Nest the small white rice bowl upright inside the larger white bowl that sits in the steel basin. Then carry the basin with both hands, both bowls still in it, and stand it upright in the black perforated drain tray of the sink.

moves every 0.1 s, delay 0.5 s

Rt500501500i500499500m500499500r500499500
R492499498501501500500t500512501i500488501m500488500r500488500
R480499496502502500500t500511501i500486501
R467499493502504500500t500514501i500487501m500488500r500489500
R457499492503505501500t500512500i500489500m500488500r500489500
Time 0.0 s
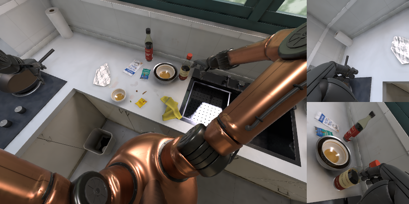C563 R567643373500600500463500593081t513490603i518589604m503590605r489590602e582541298 L372614344500600500536500407081t513510603i518411604m503411605r489410602e410537258

R451498491504505501500t500512500i500489500m500488500r500488500
R449498490504506501500t500511500i500490500m500488500r500489500
R448498490504506500500t500501500i500499500m500498500
R447499490503506500500t501509499i500495499m500498499r500494500e492509520
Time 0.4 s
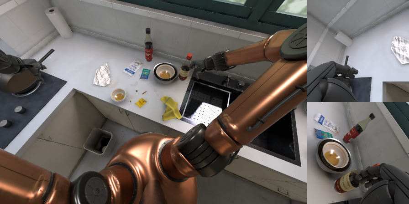C563 R559642371500600502466498594063t513501605i518576606m503578605r489578602e582541297 L372614344500600500536500407081t513510603i518411604m503411605r489410602e410537258

R448499490503506501500t500503500i500495500m500495500r500495500
R449499490504506501500t500504500i500495500m500495500
R449498490504506500500t500502500m500496500
R448498490504506500500t500509498i500495499e475518534
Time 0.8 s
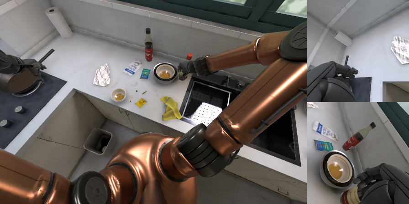C563 R537642367500600507474493596040t513513605i518565606m503565605r490566602e581542301 L372614344500600500536500407081t513510603i518411604m503411605r489410602e410537258

R448498490504506501500t501520495i500489497m500495498e470520535
R448499490504505501500t500504499i500497499m500498499e463520534
R449498490504505500500t500494502i500504501m500500501e456518530
R449498490504506500500t499489503e452520527
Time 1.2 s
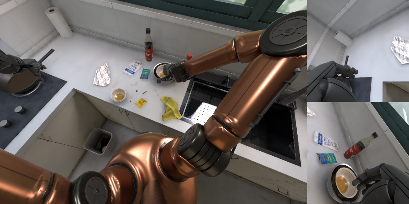C563 R515641363500599513483488598032t513517605i518560606m503562605r490561602e574548312 L372614344500600500536500407081t513510603i518411604m503411605r489410602e410537258

R448498490504506500500m500501501e448519522
R448499490504506501500e445518517
R448499490504506501500e444517511
R449498490504506500500e444517506
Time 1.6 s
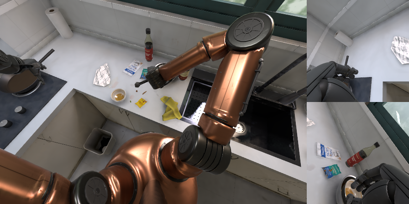C563 R493641359500598518491482598019t513526603i518556604m503559604r490561602e559556326 L372614344500600500536500407081t513510603i518411604m503411605r489410602e410537258

R449498490504506500500e445516501
R449498490504506501500e445515496
R451499490503505501500e448515492
R455499491503504501500e455514490
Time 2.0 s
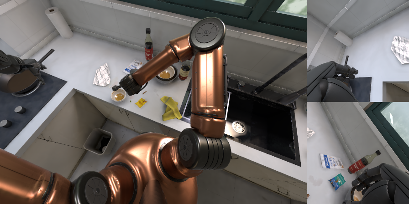C563 R470640356501597524500476597029t512519605i518560605m503560605r490561602e536564334 L372614344500600500536500407081t513510603i518411604m503411605r489410602e410537258

R462499492503504500500
R469498494503504500500
R479499496
R491499498
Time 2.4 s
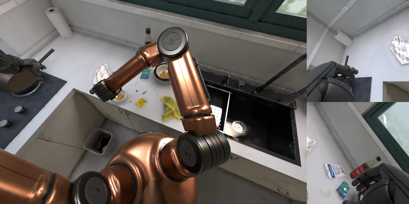C563 R449640352503596529509471595029t512519605i518560606m503560605r490561602e513571333 L372614344500600500536500407081t513510603i518411604m503411605r489410602e410537258

L501499500
hold
hold
hold
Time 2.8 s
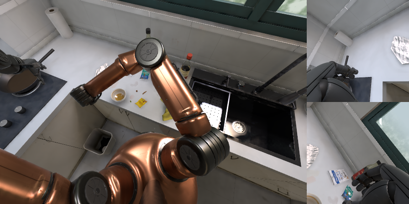C563 R435639349505595532514468594029t512519605i518560606m503560605r490561602e499575328 L372614344500600500536500407081t513510603i518411604m503411605r489410602e410537258

R500500500
R500504500e500506501 L500504500e500504500
R500510500e500513501 L500510500e500511500
R500517500e500518500 L500517499e500518500
R500523500e500522500 L500522499e500521500
R501527500e499525500 L501527500e499523501
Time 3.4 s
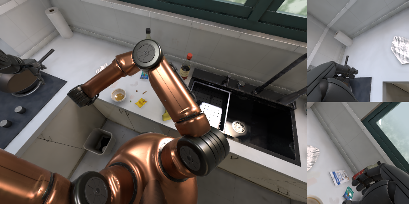C563 R435639349505595532513468594029t512519605i518560606m503560605r490561602e499575328 L372614344500600500536500407081t513510603i518411604m503411605r489410602e410537258

R501525500e499523500 L501525500e499523501
R500522500e499522500 L500523500e500522500
R500520499e500521500 L500520499e500521500
R500520499e500521500 L500520500e500521500
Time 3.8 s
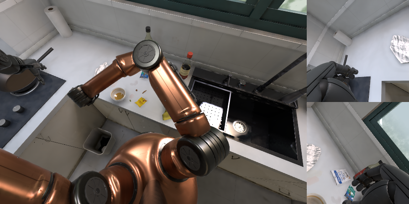C563 R435640349505595532513468594029t512519605i518560606m503560605r490561602e498577328 L372614344500600500536500407081t513510603i518411604m503411605r489410602e410539258

R500520500e500521500 L500519500e500521500
R500521500e500521500 L500520500e500521500
R500521500e500521500 L500520500e500521500
R500520500e500521500 L500520500e500521500
